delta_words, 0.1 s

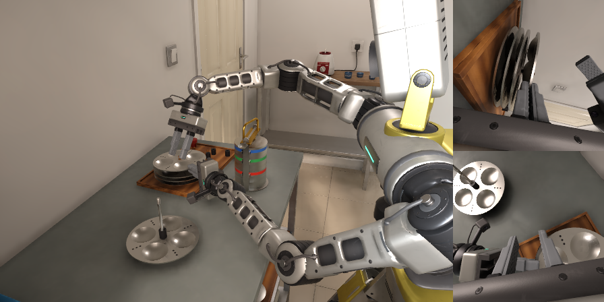R -157 436 914, -32 86 -40, -78 0 62, 34. L -121 508 948, -59 7 80, -4 -100 5, 3. Base. Camera 581, -1 43 90, 100 2 0

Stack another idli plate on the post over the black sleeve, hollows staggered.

R right 14 up 5 away 51 cw 4 L up 1 tipaway 0 close 3 B500500500
